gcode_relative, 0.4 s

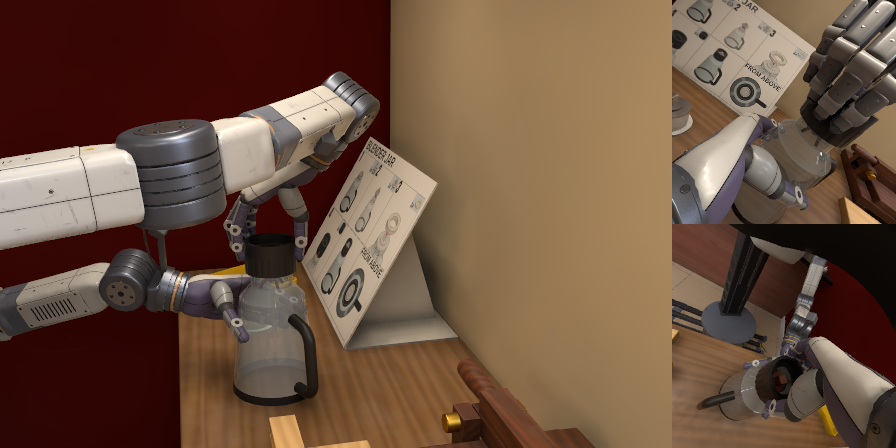R 604 -216 206, 1 0 -100, -69 72 -1, 63, tips 16 10 125, 22 87 125, 4 87 125, -13 79 121, -28 82 109. L 605 -210 97, 14 -93 -34, -99 -15 0, 96, tips 15 13 123, 21 -100 126, 4 -100 126, -12 -101 122, -28 -105 101. Base. Camera 12 -1028 541, 63 72 -29, 75 -66 -2

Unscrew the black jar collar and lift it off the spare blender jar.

T1 G91 G1 X-0.2 Y0.1 Z18.5 A-0.2 B0.1 C-8.1 S48.0
T1 M100 (ring) -0.8 2.7 0.7
T2 M100 (thumb) 0.6 39.0 -4.6
T2 M100 (index) -0.1 -20.9 -3.5
T2 M100 (middle) 0.1 -17.8 -0.3
T2 M100 (ring) -0.3 -10.6 -1.1
T2 M100 (little) -0.1 -1.5 -1.0
